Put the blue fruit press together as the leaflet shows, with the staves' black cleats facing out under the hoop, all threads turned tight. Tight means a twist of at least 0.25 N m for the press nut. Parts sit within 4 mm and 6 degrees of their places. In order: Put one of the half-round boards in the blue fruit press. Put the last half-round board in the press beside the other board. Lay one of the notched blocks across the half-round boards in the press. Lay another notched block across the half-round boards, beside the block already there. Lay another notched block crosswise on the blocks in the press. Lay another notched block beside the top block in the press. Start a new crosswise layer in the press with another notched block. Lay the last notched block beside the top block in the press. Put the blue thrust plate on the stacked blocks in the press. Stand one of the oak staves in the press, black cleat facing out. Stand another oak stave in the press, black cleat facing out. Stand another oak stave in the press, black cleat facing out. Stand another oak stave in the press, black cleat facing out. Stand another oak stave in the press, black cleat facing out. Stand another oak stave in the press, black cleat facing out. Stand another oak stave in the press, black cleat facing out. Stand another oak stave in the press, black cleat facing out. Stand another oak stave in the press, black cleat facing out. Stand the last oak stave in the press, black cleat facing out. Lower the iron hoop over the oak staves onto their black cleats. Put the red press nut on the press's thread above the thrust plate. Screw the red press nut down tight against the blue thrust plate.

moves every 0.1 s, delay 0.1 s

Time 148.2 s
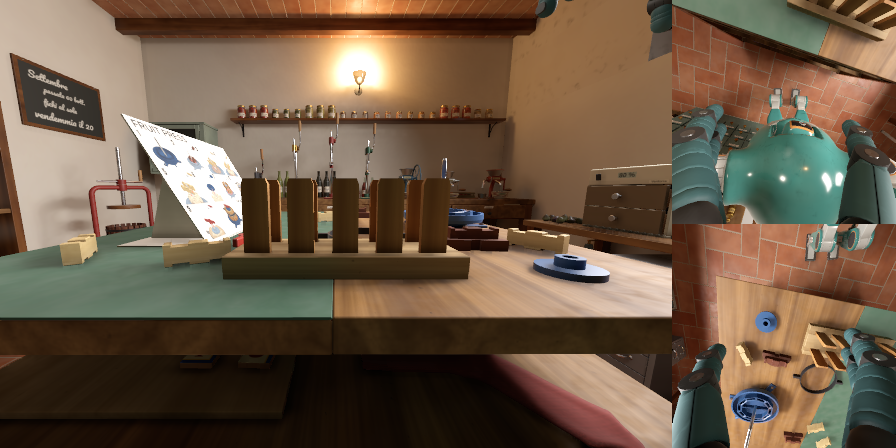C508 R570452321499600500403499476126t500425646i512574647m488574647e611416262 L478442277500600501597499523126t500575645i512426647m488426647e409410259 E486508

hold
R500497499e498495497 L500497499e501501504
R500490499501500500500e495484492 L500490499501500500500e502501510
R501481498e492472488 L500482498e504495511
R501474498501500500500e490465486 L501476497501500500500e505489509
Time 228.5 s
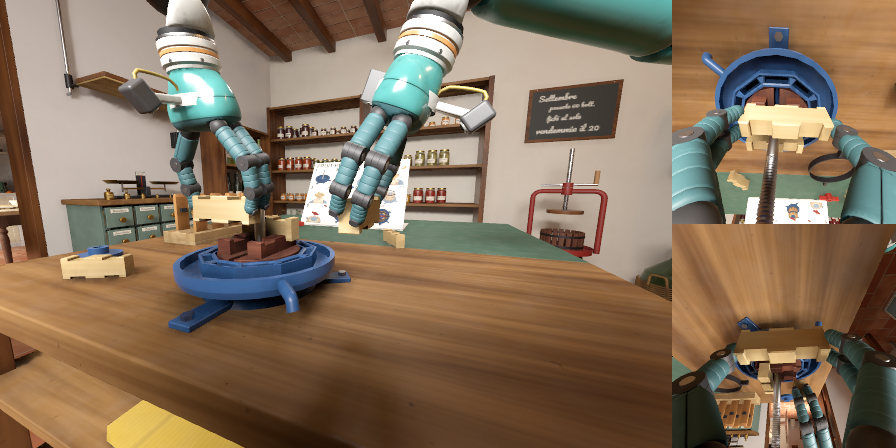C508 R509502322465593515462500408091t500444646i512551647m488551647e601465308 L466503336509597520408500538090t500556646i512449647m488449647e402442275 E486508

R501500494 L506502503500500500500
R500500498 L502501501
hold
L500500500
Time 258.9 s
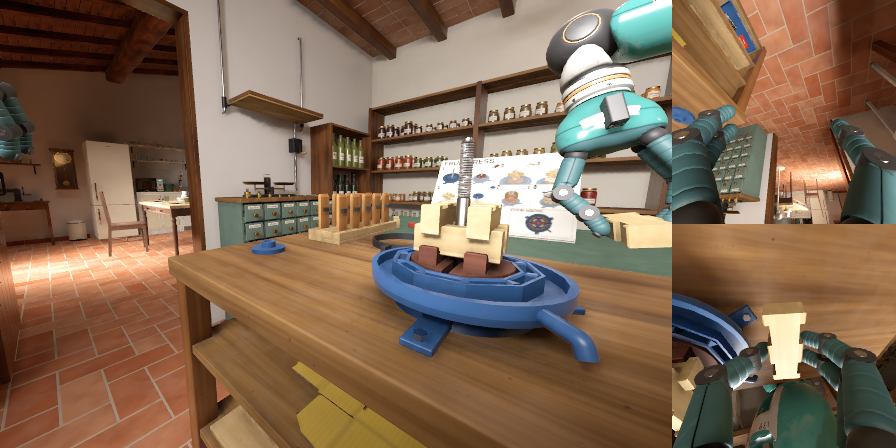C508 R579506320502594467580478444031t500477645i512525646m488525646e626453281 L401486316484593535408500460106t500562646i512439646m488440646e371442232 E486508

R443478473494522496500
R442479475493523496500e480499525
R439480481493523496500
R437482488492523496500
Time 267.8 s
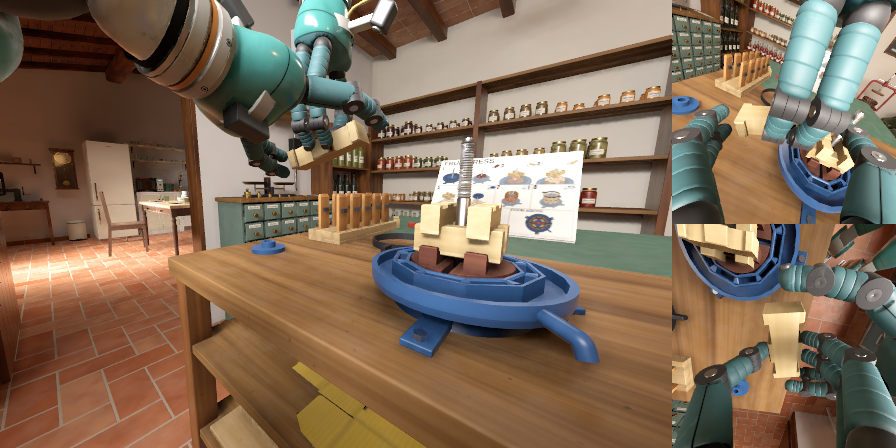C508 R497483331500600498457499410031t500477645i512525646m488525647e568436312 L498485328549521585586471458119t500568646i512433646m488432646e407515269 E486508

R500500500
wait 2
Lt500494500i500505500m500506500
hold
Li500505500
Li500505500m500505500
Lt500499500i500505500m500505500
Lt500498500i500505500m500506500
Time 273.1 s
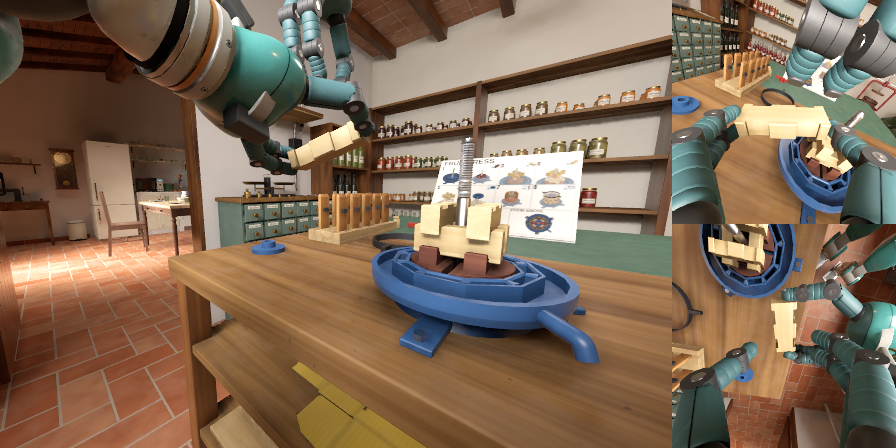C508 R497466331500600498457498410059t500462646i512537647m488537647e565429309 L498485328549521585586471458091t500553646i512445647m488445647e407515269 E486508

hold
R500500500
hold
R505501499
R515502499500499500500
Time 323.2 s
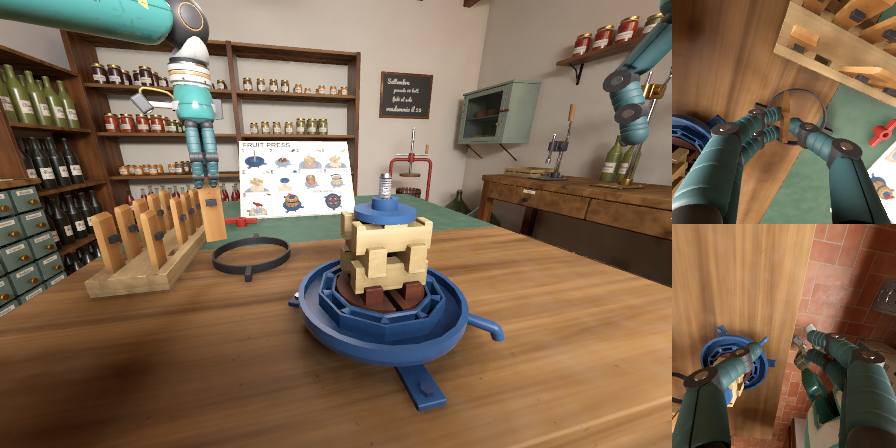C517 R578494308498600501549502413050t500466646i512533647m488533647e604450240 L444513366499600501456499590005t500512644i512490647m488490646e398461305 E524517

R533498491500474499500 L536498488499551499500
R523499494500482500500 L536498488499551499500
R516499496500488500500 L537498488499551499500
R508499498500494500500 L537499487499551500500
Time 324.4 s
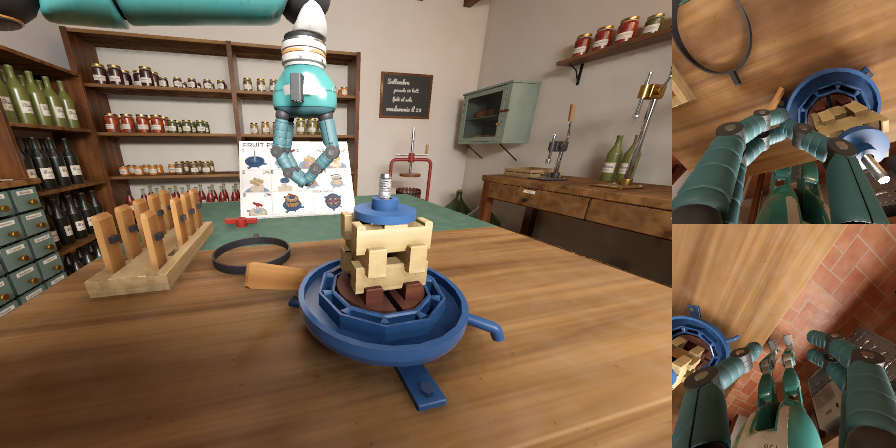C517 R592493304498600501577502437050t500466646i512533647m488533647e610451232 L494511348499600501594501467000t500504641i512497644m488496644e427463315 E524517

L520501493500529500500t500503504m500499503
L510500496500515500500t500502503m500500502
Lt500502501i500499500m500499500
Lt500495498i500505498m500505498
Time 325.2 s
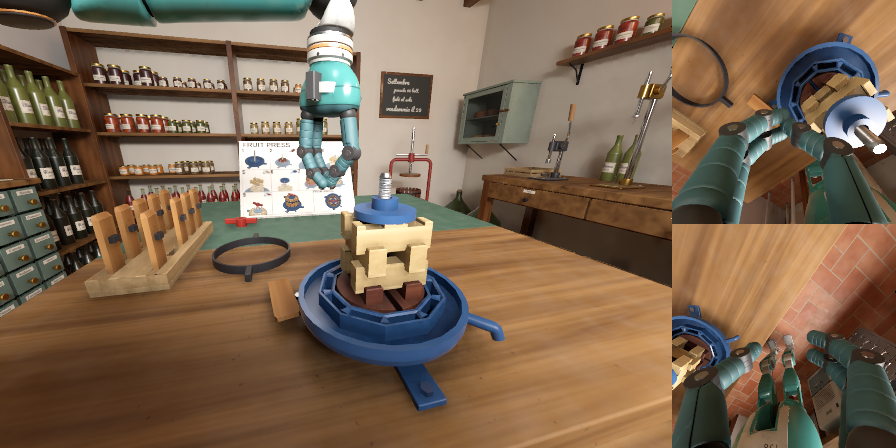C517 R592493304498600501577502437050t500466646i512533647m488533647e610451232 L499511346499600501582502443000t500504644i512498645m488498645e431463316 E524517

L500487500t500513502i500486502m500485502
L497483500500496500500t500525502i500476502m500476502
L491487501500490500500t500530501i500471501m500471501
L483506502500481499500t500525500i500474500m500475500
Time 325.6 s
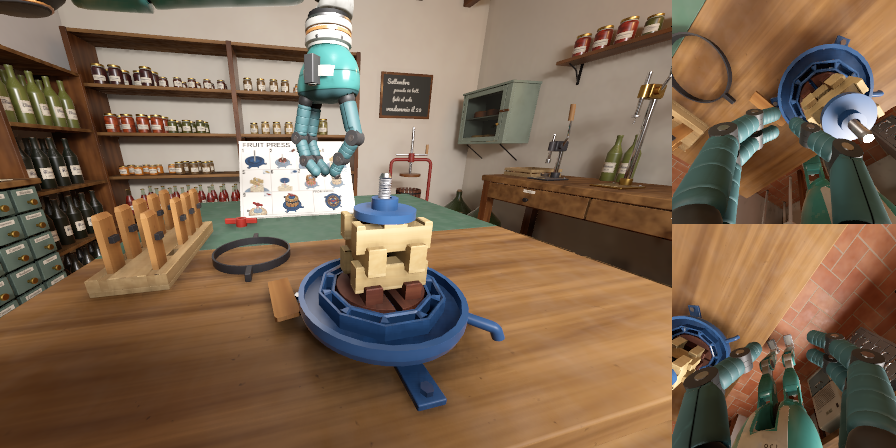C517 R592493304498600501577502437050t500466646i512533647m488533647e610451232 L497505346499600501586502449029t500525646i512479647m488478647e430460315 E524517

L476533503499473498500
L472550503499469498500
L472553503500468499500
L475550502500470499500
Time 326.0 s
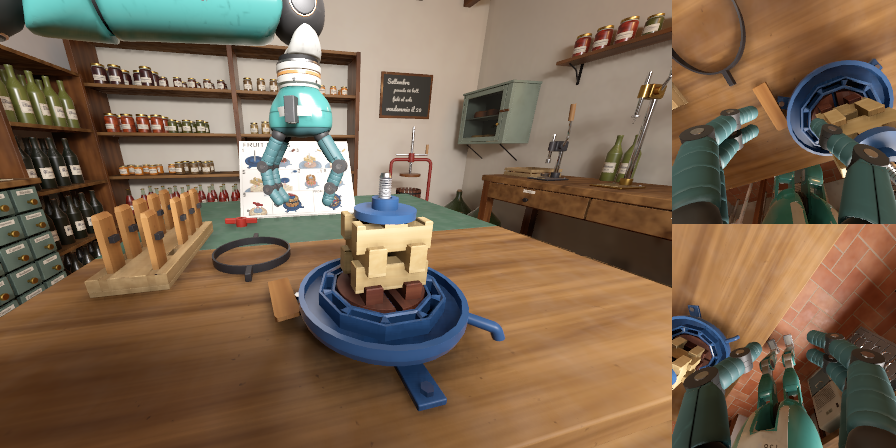C517 R592493304498600501577502437050t500466646i512533647m488533647e611451232 L488520347501600500599499484059t500539645i512463647m488463647e421466315 E524517

L478546501500473498500
L482539501500478499500
L487533500501482499500
L493524499501487499500
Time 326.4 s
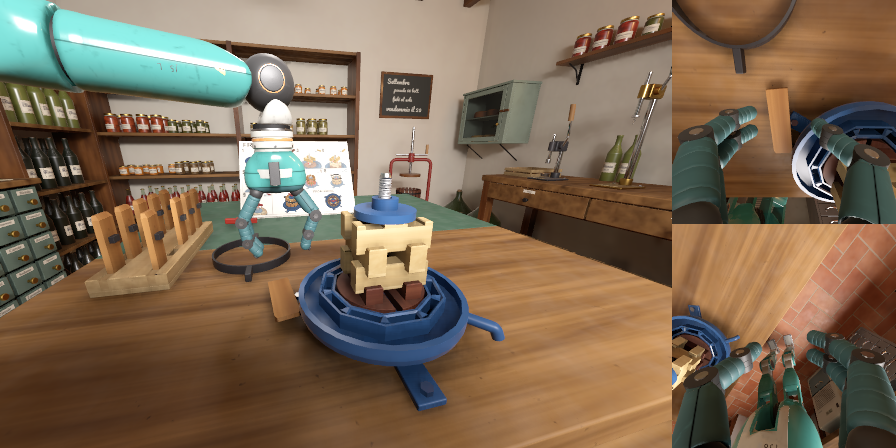C517 R592493304498600501577502437050t500466646i512533647m488533647e611451232 L479541348503600501597496525060t500539645i512462647m488462647e410475312 E524517

L496516499500492500500
L498508499500496500500
R500500500 L499503499
L500501500
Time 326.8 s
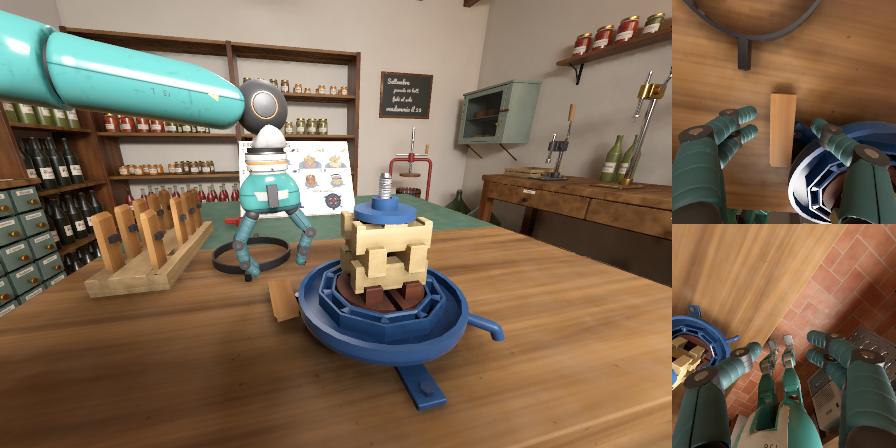C517 R592493304498600501577502437050t500466646i512533647m488533647e610451232 L477545347504600501594496533060t500539645i512462647m488462647e409477311 E524517

hold
L500500500
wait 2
L500504499499500499500
L500509498498500498500
L500516499498500498500
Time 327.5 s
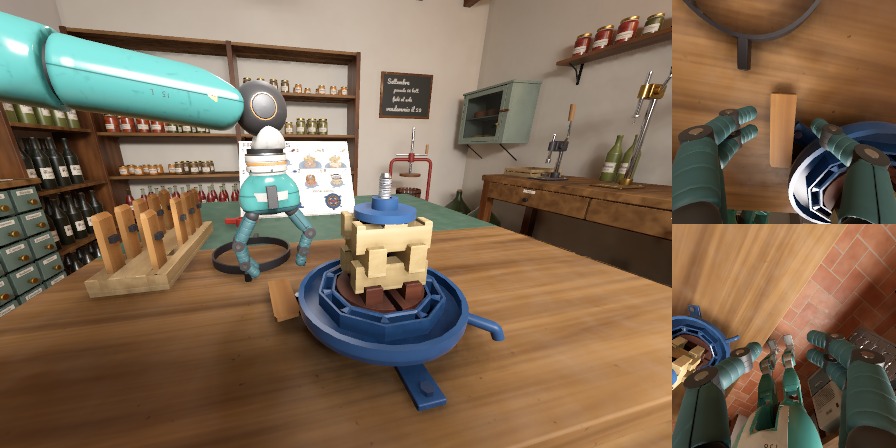C517 R592493304498600501577502437050t500466646i512533647m488533647e610451232 L477546347504600501594496533060t500539645i512462647m488462647e409478311 E524517

L500521500
L500519500
L500513500
hold
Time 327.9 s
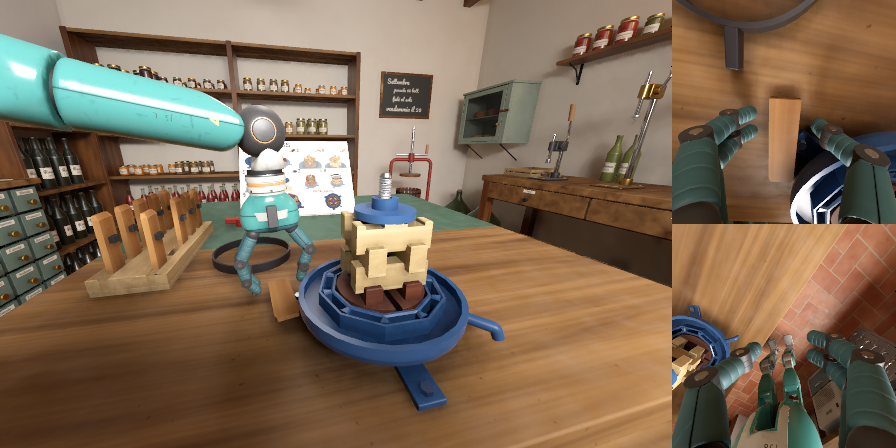C517 R592493304498600501577502437050t500466646i512533647m488533647e610451232 L477554347506600499594495533060t500539645i512462647m488462647e409482311 E524517

L500501500
hold
hold
Lt500495500i500505500m500505500
hold
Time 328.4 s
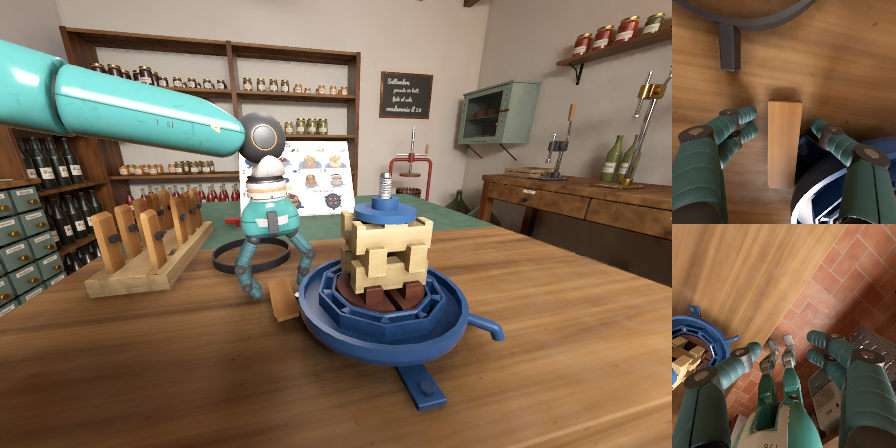C517 R592493304498600501577502437050t500466646i512533647m488533647e610451232 L477555347506600499594495533059t500539645i512462647m488462647e409482311 E524517

Lt500495500i500505500m500505500
Lt500495500i500505500m500505500
Lt500495500i500505500m500505500
Lt500495500i500505500m500505500
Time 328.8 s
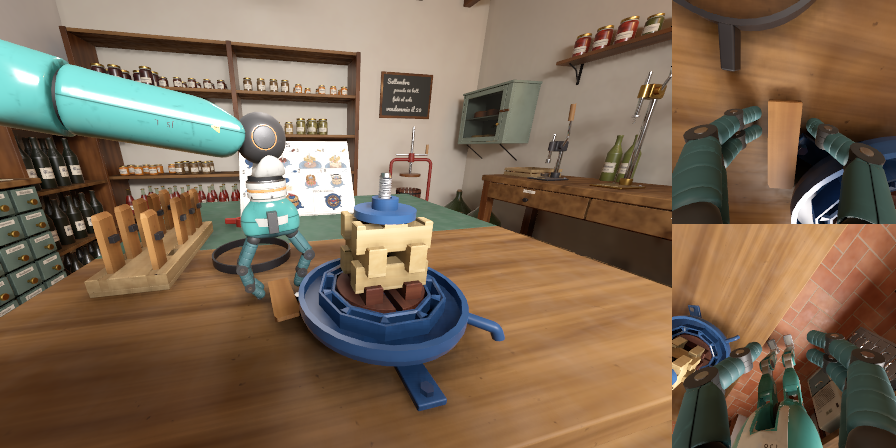C517 R592493304498600501577502437050t500466646i512533647m488533647e610451232 L477555347506600499594495533048t500533646i512468647m488468647e409482311 E524517

Lt500495500i500505500m500505500
Lt500495500i500505500m500505500
Lt500495500i500505500m500505500
Lt500495500i500505500m500505500
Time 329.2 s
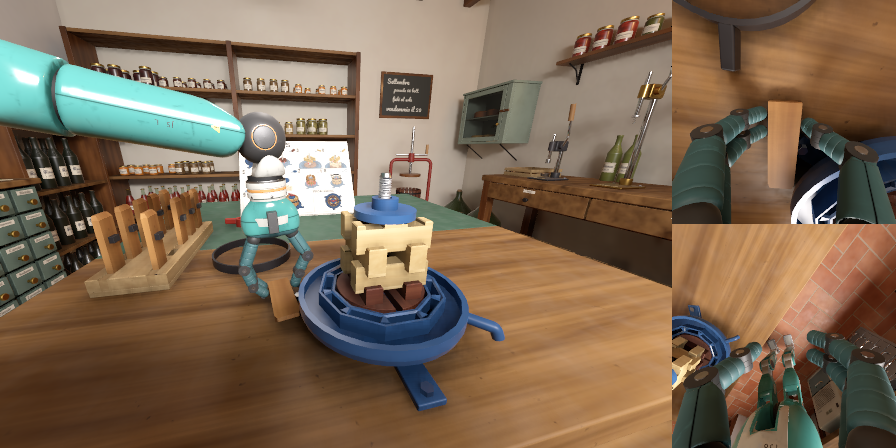C517 R592493304498600501577502437050t500466646i512533647m488533647e610451232 L477555347506600499594495533035t500526646i512474647m488475647e409482311 E524517

Lt500499500i500506500m500505500
Lt500496499i500503499m500503499
Lt500490497i500507498m500507498
Lt500484494i500510496m500510496
Lt500484494i500511496m500511496
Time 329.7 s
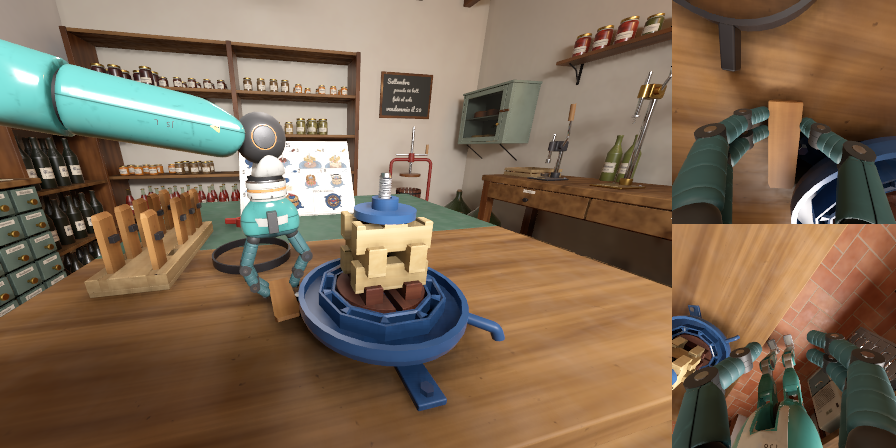C517 R592493304498600501577502437050t500466646i512533647m488533647e610451232 L477555347506600499594495533032t500525646i512476647m488476647e409482311 E524517

Lt500484495i500512497m500512497
Li500512497m500512497
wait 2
R494494497502501503500t500509500i500492500m500491500 L500493500
R485486493504503508500t500512500i500488500m500488500 L500485500
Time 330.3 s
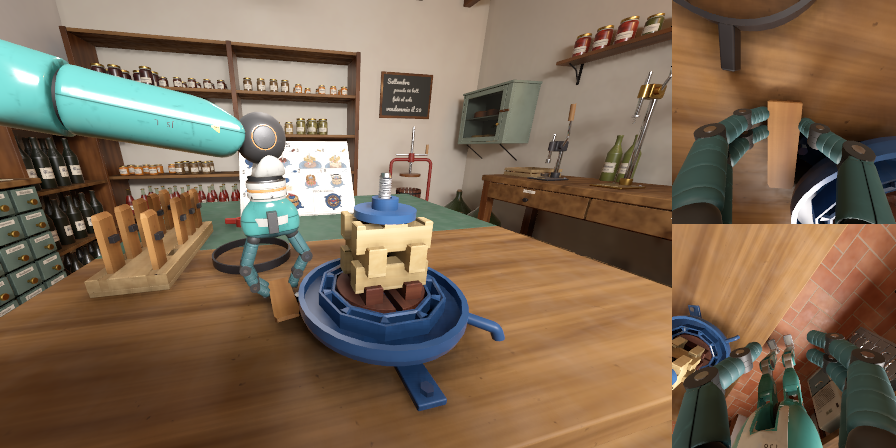C517 R592493304498600501577502437050t500466646i512533647m488533647e610451232 L477555347506600499594495533031t500524645i512476647m488476647e409482311 E524517

R474475486507506514500t500512500i500488500m500488500 L500479499
R465468481509508518500t500502500i500496500m500496500 L501477498499500500500
R459461478512510521500t500505498i500496499m500496499 L506470493496498500500
R454458477514511524500t500504500i500497500m500496500 L511462487493496500500
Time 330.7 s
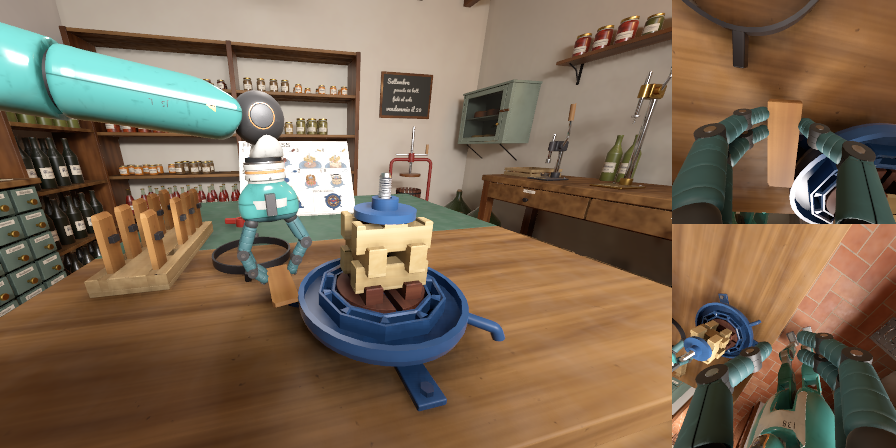C517 R581483299481597512570522432027t500478646i512522647m488522647e615450224 L477547347506600499594495533031t500524645i512476647m488476647e409479311 E524517

R454458476515510524500t500505499i500497499m500497499 L517455478489494500500
R456460477514509522500t500508497i500494498m500493498 L522451472485493499500e515481505
R462466480513508518500t500501500i500497500m500498500 L526450471484493499500
R470473485511507514500t500502500i500498500m500498500 L528451471484493499500
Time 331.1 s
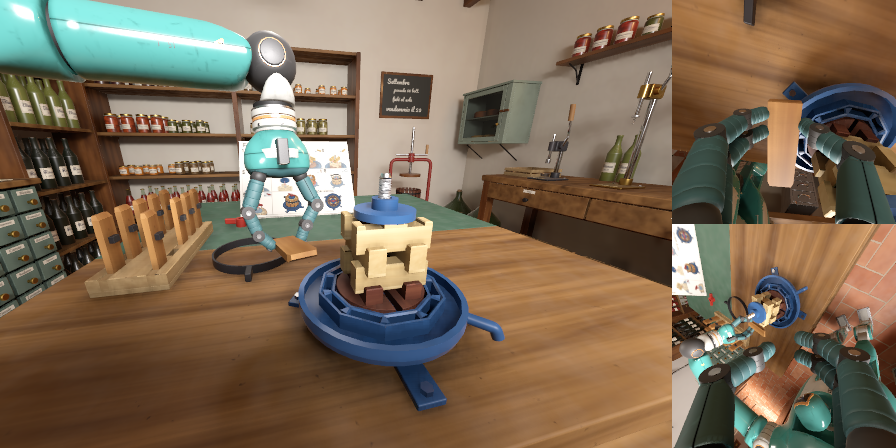C517 R561465289455582536546556432019t500483644i512519646m488518646e621449208 L484528337507598484591500541031t500524645i512476647m488476647e413472313 E524517

R479482490507504510500t500506499i500496499m500495499 L533455471484492498500
R487488494505502507500t500499500i500500501m500499500 L538458472484492497500
R494494497t500497501m500501501 L542461474484492497500
R498498499t500495502 L543463474484493496500
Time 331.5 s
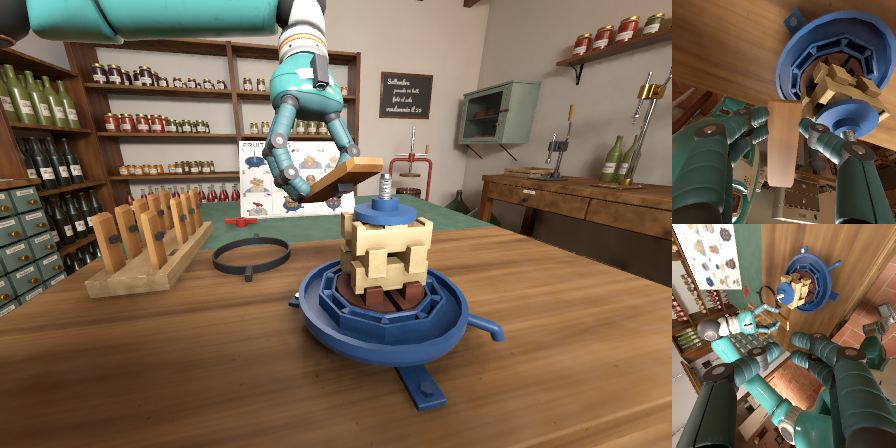C517 R551456284446568549531571437012t500486644i512516646m488514645e622448200 L501506322514590460585509551031t500524645i512476647m488476647e427466316 E524517

L543465475485493496500
L541467476486493496500
L536471479488493496500
L528477483490495496500
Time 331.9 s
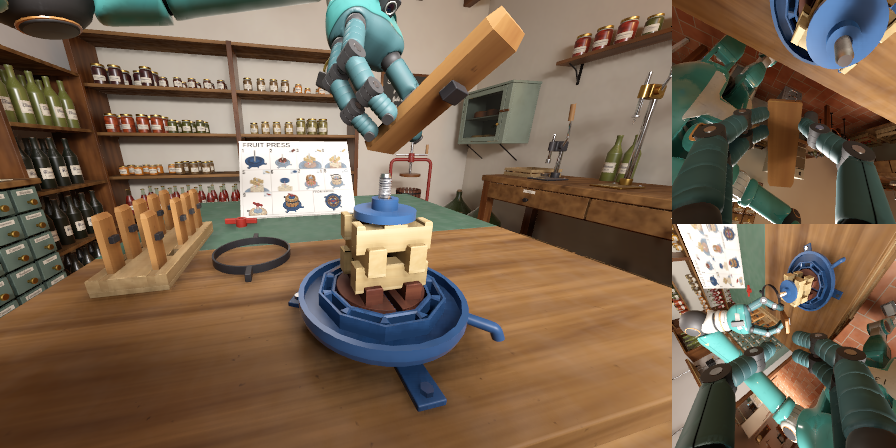C517 R550456284446568549531571437018t500482645i512517647m488516647e622448200 L517492312522580445581516556031t500524645i512476647m488476647e437464316 E524517

L519484489493497497500
L512491494496498498500
L506495497498498499500
L502498498499499499500
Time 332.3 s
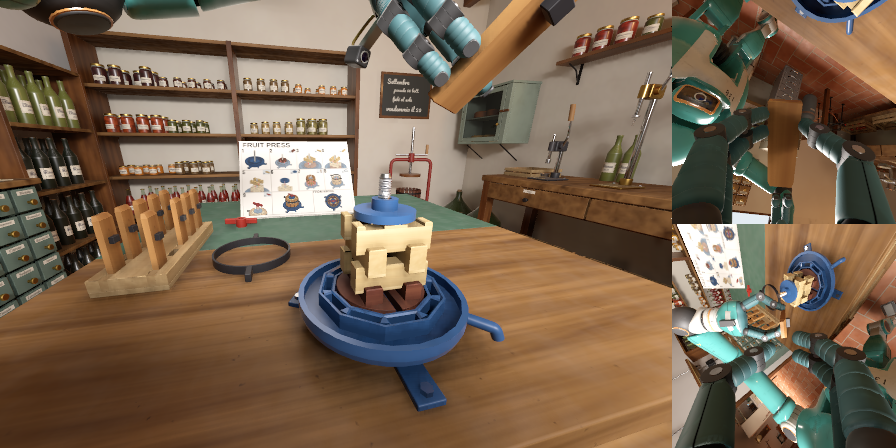C517 R550456284445568549531571437018t500482645i512517647m488516647e622448200 L527484306529572437578520559031t500524645i512476647m488476647e443463316 E524517

hold
hold
L500500501
hold
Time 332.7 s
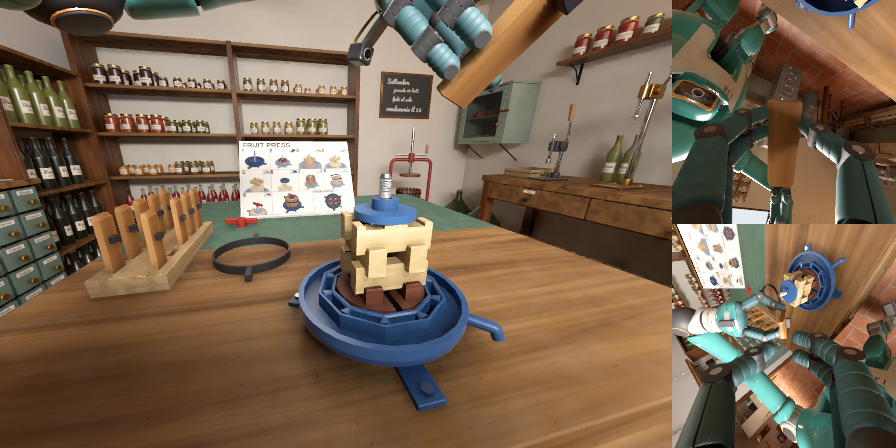C517 R550456284445568549531571437018t500482645i512517647m488516647e622448200 L527484306530572437578519559031t500524645i512476647m488476647e443464316 E524517

hold
hold
R495503501501500500500
R491506503502499500500e499498502
R489508504501498499500
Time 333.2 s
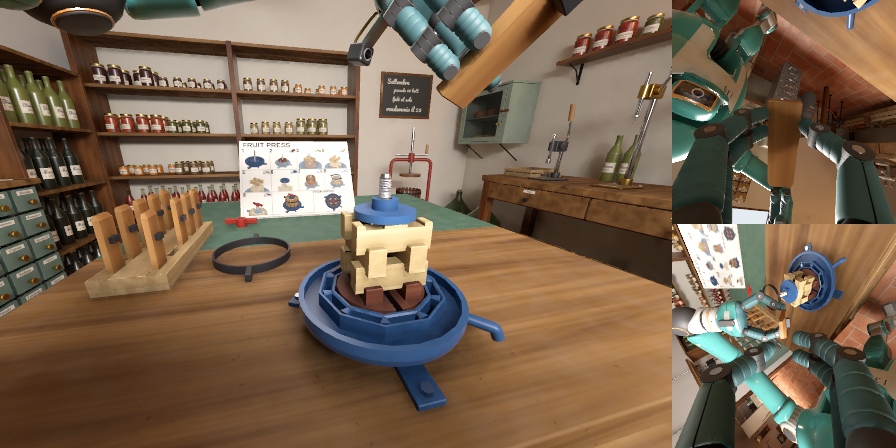C517 R550456284445567550531571437018t500482645i512517647m488516647e622448200 L527484306530572437578519559031t500524645i512476647m488476647e443464316 E524517

R489508504501498499500
R489511507
R489513509501500500500
R488514510
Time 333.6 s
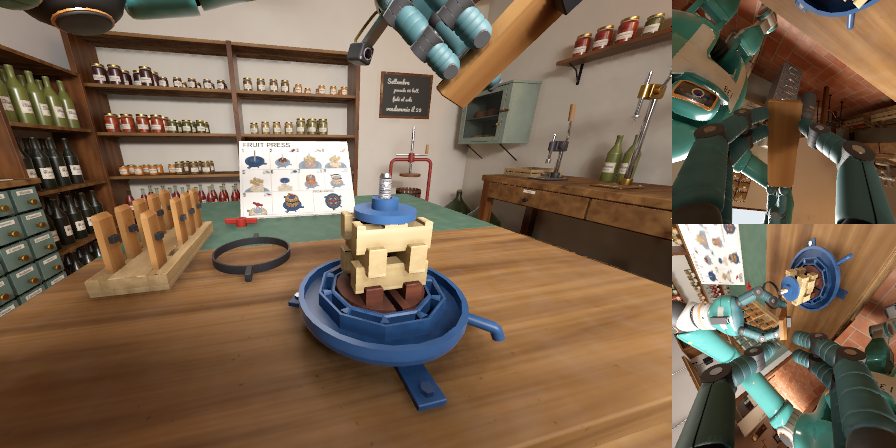C517 R545460286445567550533572439018t500482645i512517647m488516647e622448204 L527484306530572437578519559031t500524645i512476647m488476647e443464316 E524517

R489514510
R490512509
R492509507
R494507505
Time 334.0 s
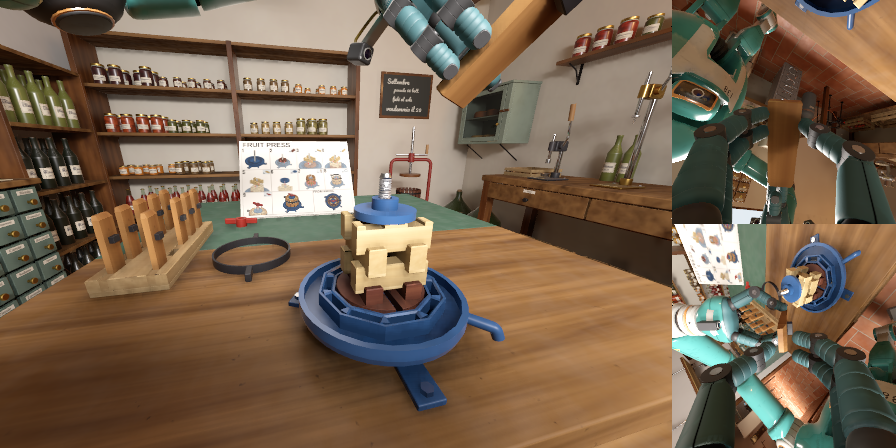C517 R540466291445567550533572439018t500482645i512517647m488516647e621449209 L527484306530572437578519559031t500524645i512476647m488476647e443464316 E524517

R497504503
R498502501
R499501501
hold
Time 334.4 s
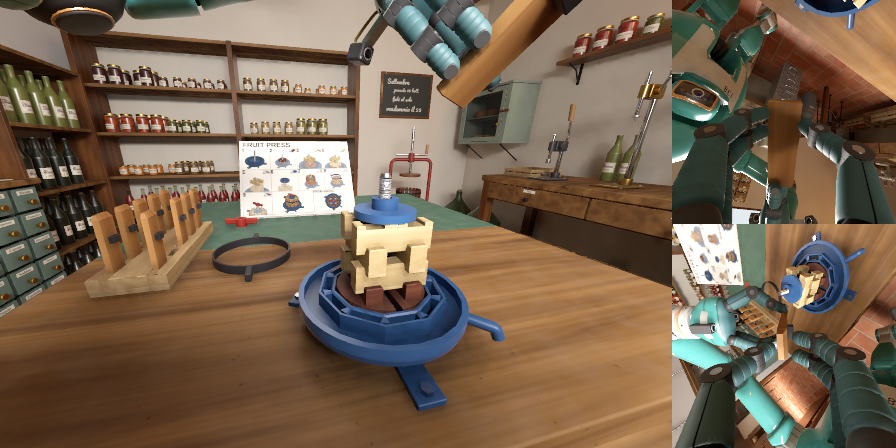C517 R538468292445567550533572439018t500482645i512517647m488516647e620450211 L527484306530572437578519559031t500524645i512476647m488476647e443464316 E524517

hold
hold
Rt500505500i500495500m500495500 Lm500513495
hold
Rt500505500i500495500m500495500
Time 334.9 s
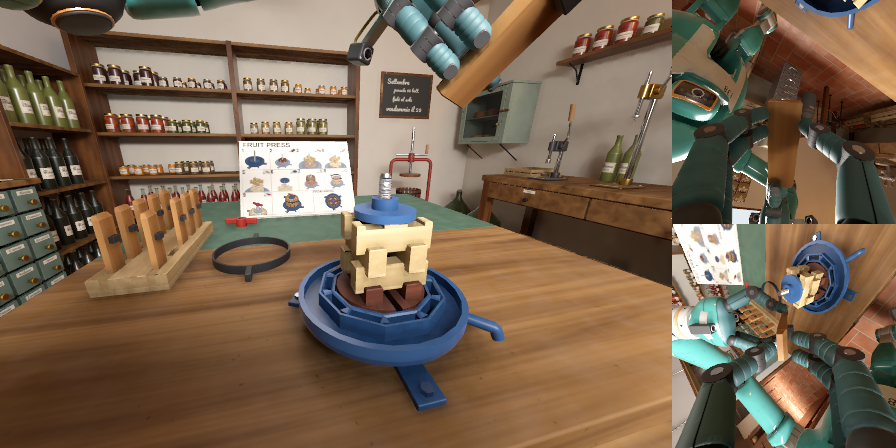C517 R538468292445567550533572439014t500484646i512515647m488515647e620450212 L527484306530572437578519559031t500524645i512476647m488477646e443464316 E524517

Rt500505500i500494500m500495500
Rt500503500i500495500m500495500
Rt500501499i500499499m500499499
Rt500507497i500496498m500495498
Rt500513494i500492496m500492496
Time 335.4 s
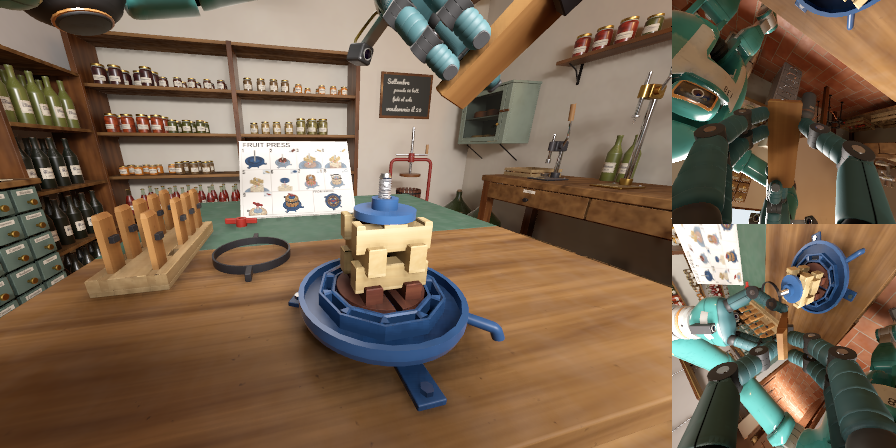C517 R538468292445567550533572439007t500486646i512511647m488511647e620450212 L527484306530572437578519559031t500524645i512476647m488477646e443464316 E524517

Rt500516492i500489495m500489495
Rt500515493
Ri500488495m500488495
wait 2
Lt500492498i500506498m500506498
Lt500501500i500501500m500501500
Lt500501500i500498500m500499500
Lt500502500i500497500m500497500
Lt500503500i500496500m500496500
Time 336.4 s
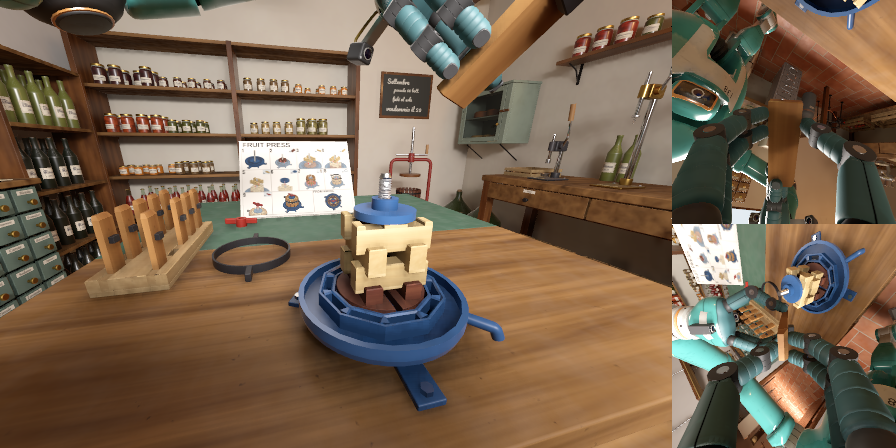C517 R538468292445567550533572439005t500488645i512511646m488510646e620450212 L527484306530572437578519559034t500526646i512476647m488476646e443464316 E524517

Lt500508500i500492500m500492500
Lt500512500i500488500m500489500
Li500490500m500490500
hold
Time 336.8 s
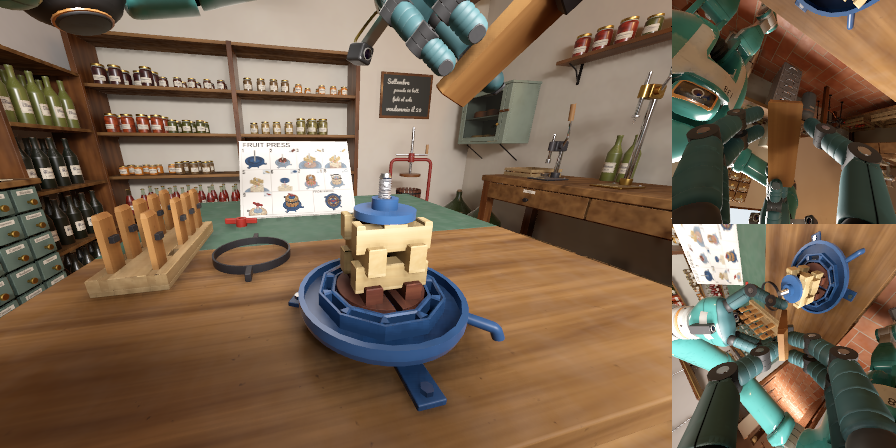C517 R538468292445567550533572439005t500488645i512510646m488510646e620450212 L527484306530572437578519559048t500533646i512468647m488469646e443464316 E524517

hold
hold
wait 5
L500499501
L499497502
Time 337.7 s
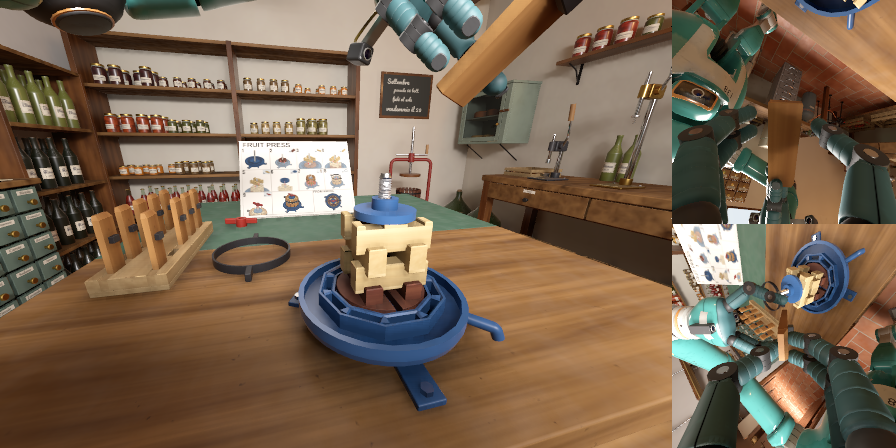C517 R538468292445567550533572439005t500488645i512510646m488510646e620450212 L527484306530572437578519559060t500539646i512462647m488462646e443464316 E524517

L497493505
L495490509
L494486512
L493483514
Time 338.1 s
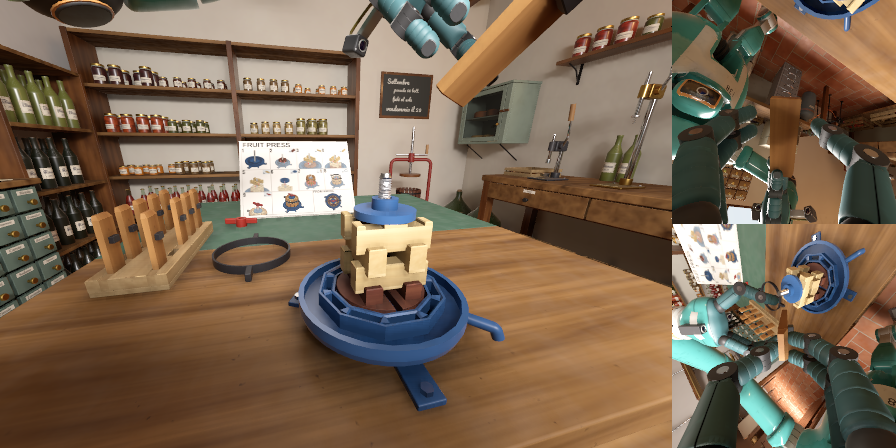C517 R538468292445567550533572439005t500488645i512510646m488510646e620450212 L526480309530572437578519559060t500539646i512462647m488462646e443462316 E524517

L493483515
L494485514
L495488511
L496491507
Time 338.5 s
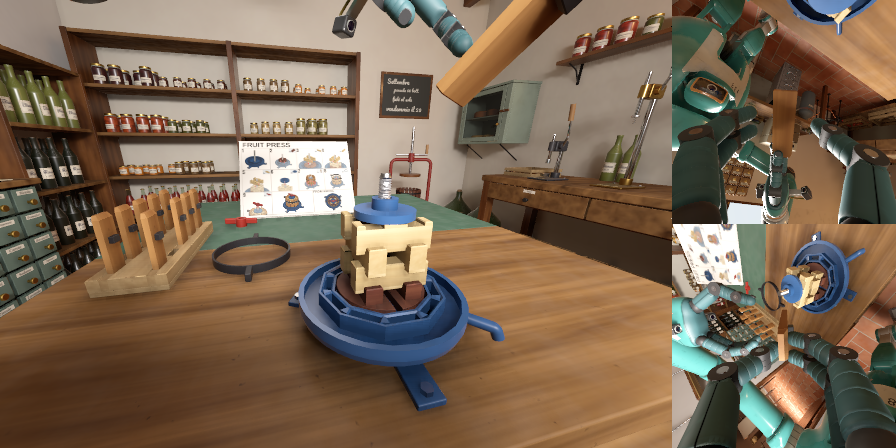C517 R538468292445567550533572439005t500488645i512510646m488510646e620450212 L523473316530572437578519559060t500539646i512462647m488462646e445458315 E524517

L498494504
L499497502
hold
hold
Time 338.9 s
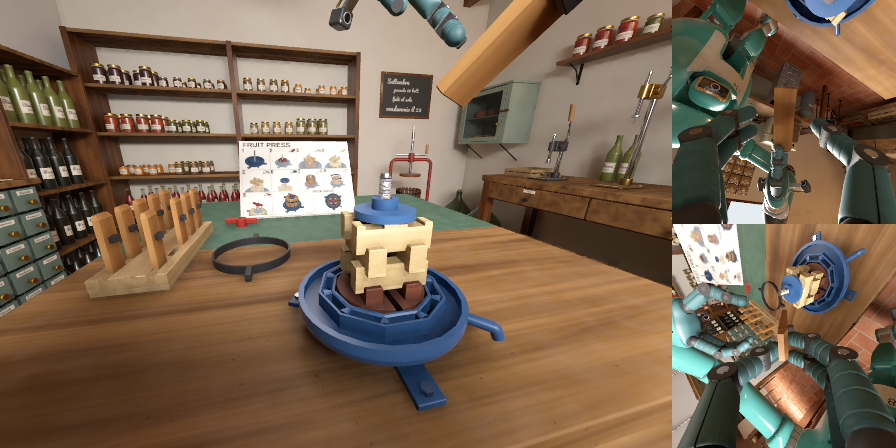C517 R538468292445567550533572439005t500488645i512510646m488510646e620450212 L522471317530572437578519559060t500539646i512462647m488462646e446456315 E524517

hold
R499506503497499497500 L492503503501495501500t500491500i500508500m500508500
R497514508494498494500 L482507507503489502500t500488500i500512500m500512500
R493525516490496489500 L468512513505482503500t500488500i500512500m500512500
R491535523487494483500 L456515517506475504500t500488500i500512500m500512500
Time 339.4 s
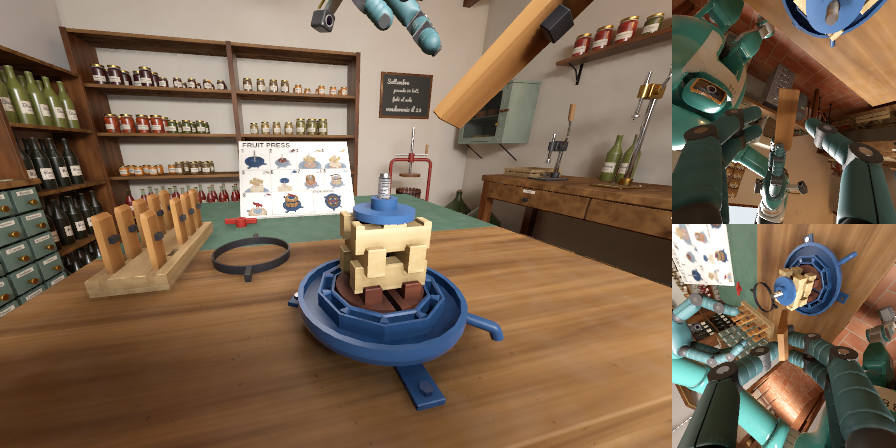C517 R538472295448573544539566436005t500488645i512510646m488510646e619450216 L517473319535574443571519568044t500531646i512470647m488470647e439457315 E524517

R489545528484492478500 L447518520507469506500t500489500i500512500m500511500
R488550530482492476500 L443520521507466507500t500496499i500504499m500503499
R489548529483492476500 L442520522506465509500t500497500i500503500m500502500e433490470
R490544526486493477500 L441521522505464510500t500497499i500503499m500502499
